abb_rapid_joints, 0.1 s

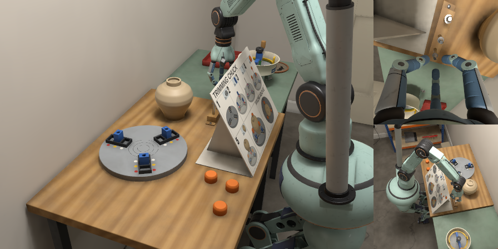R joints 36 15 109 8 48 -30, 347 -255 130, -1 1 -100, 98 -19 -1, 29, tips 0 -23 147, 20 11 147, -19 11 147. Torso joints 198. Base. Camera -48 1036 766, 33 -78 -53, -92 -39 0
MoveAbsJ [35.6,15.2,109.3,8.5,47.8,-29.7], vmax, fine, tool0;
g_MoveTo 29.2;
Set_thumb [0.0,-22.9,146.6];
Set_index [19.6,11.3,146.9];
Set_middle [-19.3,11.0,146.7];
Set_torso [198.4];
Set_base [0.0,0.0,0.0];

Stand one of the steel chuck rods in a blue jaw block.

MoveAbsJ [35.9,16.0,109.6,8.4,46.4,-29.1], vmax, fine, tool0;
g_MoveTo 29.1;
Set_thumb [0.0,-22.6,146.7];
Set_index [19.5,11.2,146.9];
Set_middle [-19.6,11.1,146.8];
Set_base [0.1,0.0,0.0];
